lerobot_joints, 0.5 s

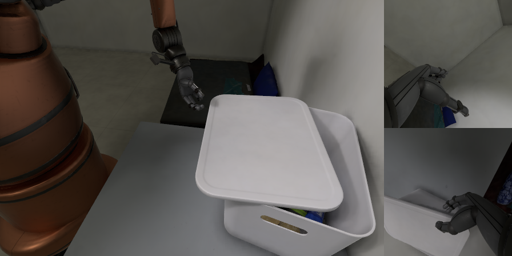R joints 40 51 -24 114 -101 40 1, 103 -584 233, -66 -74 -12, 8 8 -99, 31, tips 12 17 104, 20 61 106, 6 61 105, -9 34 56. L joints 17 56 6 119 123 75 -95, 509 28 437, 17 -97 17, -98 -17 6, 81, tips 13 10 103, 18 -89 104, 3 -89 105, -11 -90 102. Torso joints 27. Camera -418 -660 585, 74 14 -66, 18 -98 -1
{"right_j1.pos": 40.5, "right_j2.pos": 51.4, "right_j3.pos": -23.6, "right_j4.pos": 113.5, "right_j5.pos": -101.2, "right_j6.pos": 39.9, "right_j7.pos": 1.0, "right_grip.pos": 39, "right_thumb_x.pos": 12.3, "right_thumb_y.pos": 17.0, "right_thumb_z.pos": 104.3, "right_index_x.pos": 20.1, "right_index_y.pos": 61.0, "right_index_z.pos": 105.5, "right_middle_x.pos": 5.6, "right_middle_y.pos": 60.8, "right_middle_z.pos": 105.3, "right_ring_x.pos": -8.6, "right_ring_y.pos": 34.0, "right_ring_z.pos": 55.5, "left_j1.pos": 17.0, "left_j2.pos": 55.9, "left_j3.pos": 6.1, "left_j4.pos": 119.2, "left_j5.pos": 123.5, "left_j6.pos": 75.3, "left_j7.pos": -94.5, "left_grip.pos": 100, "left_thumb_x.pos": 12.6, "left_thumb_y.pos": 10.3, "left_thumb_z.pos": 103.3, "left_index_x.pos": 17.8, "left_index_y.pos": -89.0, "left_index_z.pos": 104.3, "left_middle_x.pos": 3.3, "left_middle_y.pos": -89.5, "left_middle_z.pos": 105.3, "left_ring_x.pos": -10.6, "left_ring_y.pos": -90.1, "left_ring_z.pos": 102.1, "t1.pos": 26.7}

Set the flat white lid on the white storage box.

{"right_j1.pos": 43.0, "right_j2.pos": 51.7, "right_j3.pos": -24.8, "right_j4.pos": 107.8, "right_j5.pos": -98.5, "right_j6.pos": 37.2, "right_j7.pos": -5.8, "right_grip.pos": 39, "right_thumb_x.pos": 12.4, "right_thumb_y.pos": 17.1, "right_thumb_z.pos": 104.3, "right_index_x.pos": 19.4, "right_index_y.pos": 61.7, "right_index_z.pos": 105.1, "right_middle_x.pos": 5.6, "right_middle_y.pos": 60.8, "right_middle_z.pos": 105.4, "right_ring_x.pos": -8.6, "right_ring_y.pos": 34.0, "right_ring_z.pos": 55.6, "left_j1.pos": 16.9, "left_j2.pos": 55.9, "left_j3.pos": 6.1, "left_j4.pos": 119.2, "left_j5.pos": 123.5, "left_j6.pos": 75.2, "left_j7.pos": -94.6, "left_grip.pos": 100, "left_thumb_x.pos": 12.6, "left_thumb_y.pos": 10.3, "left_thumb_z.pos": 103.3, "left_index_x.pos": 17.8, "left_index_y.pos": -89.0, "left_index_z.pos": 104.3, "left_middle_x.pos": 3.3, "left_middle_y.pos": -89.5, "left_middle_z.pos": 105.3, "left_ring_x.pos": -10.6, "left_ring_y.pos": -90.1, "left_ring_z.pos": 102.1, "t1.pos": 26.7}
